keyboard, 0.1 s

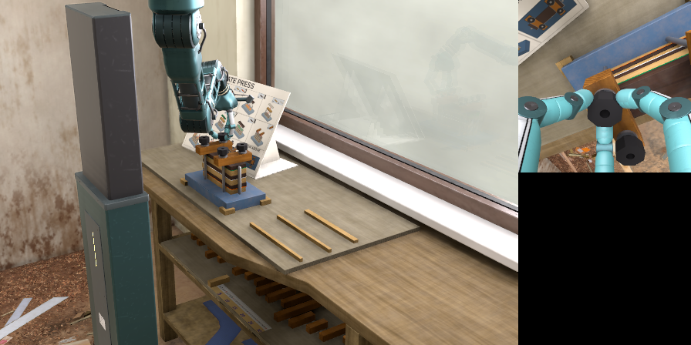R -122 731 2176, 0 100 1, -41 1 -91, 28, tips 0 -22 151, 19 11 151, -21 12 152. Base. Camera 926, 0 37 93, 100 0 0

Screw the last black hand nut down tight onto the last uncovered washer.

> e2 x15 thumb 0 2 -2 index -2 -1 -2 middle 2 -1 -3
